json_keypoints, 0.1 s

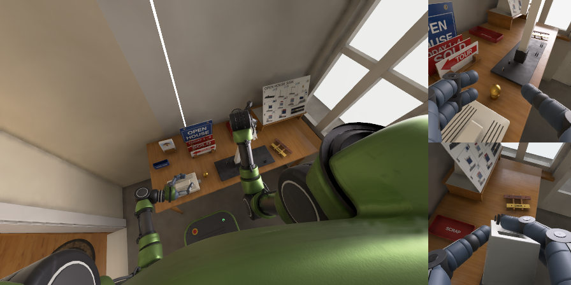R 509 -380 1132, 15 -72 -67, -93 -34 16, 17, tips 0 -17 144, 12 10 143, -12 24 146. L 384 39 909, 42 -83 -36, -88 -47 3, 50, tips 0 34 145, 12 -33 147, -12 -33 146. Base. Camera 98 -24 1723, 50 -18 -85, -34 -94 0
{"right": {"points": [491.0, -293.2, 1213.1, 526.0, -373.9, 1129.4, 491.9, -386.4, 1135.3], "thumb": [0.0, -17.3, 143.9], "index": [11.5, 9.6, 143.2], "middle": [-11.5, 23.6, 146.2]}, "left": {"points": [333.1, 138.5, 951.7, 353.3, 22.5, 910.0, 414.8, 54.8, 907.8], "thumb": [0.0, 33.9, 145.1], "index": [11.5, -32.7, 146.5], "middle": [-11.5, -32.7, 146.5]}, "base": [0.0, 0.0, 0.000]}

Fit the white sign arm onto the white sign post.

{"right": {"points": [502.0, -285.0, 1223.2, 540.9, -360.2, 1137.3, 522.4, -371.5, 1141.7], "thumb": [0.0, 3.5, 134.8], "index": [11.5, 9.1, 143.5], "middle": [-11.5, -8.5, 130.7]}, "left": {"points": [332.7, 138.6, 951.6, 352.8, 22.4, 910.1, 414.7, 55.0, 907.9], "thumb": [0.0, 34.2, 145.1], "index": [11.5, -33.1, 146.5], "middle": [-11.5, -33.1, 146.5]}, "base": [-0.1, 0.2, 0.000]}
